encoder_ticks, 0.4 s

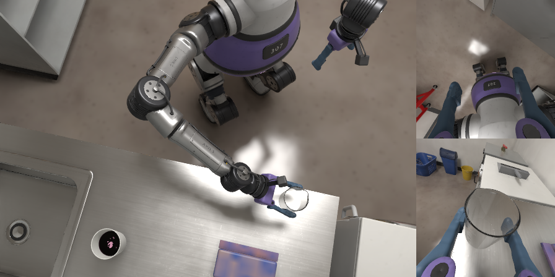R joints -49 128 33 90 -3 19 -70, 649 -299 61, 67 57 -48, 65 -76 0, 69. L joints 142 6 -101 77 -39 98 -110, 377 -13 246, 0 0 -100, 0 -100 0, 100. Torso joints 108. Camera 607 -551 1141, -23 12 -97, 53 85 -2
1496,3509,2422,3074,2017,2268,1257,69,3663,2121,903,2928,1605,3166,795,100,108

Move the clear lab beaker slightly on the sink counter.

1464,3500,2442,3074,2017,2257,1238,56,3663,2120,903,2927,1605,3167,794,100,108
